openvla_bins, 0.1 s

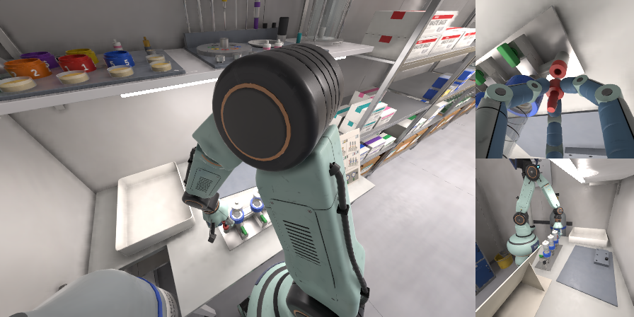R -56 247 632, 21 62 76, -85 -27 45, 15, tips 0 -15 145, 14 8 145, -14 8 145. Base. Camera 724, 0 -72 -69

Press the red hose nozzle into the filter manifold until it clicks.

128 129 129 128 128 128 0 128 128 128 128 128 128 128 128 128 128 128 128
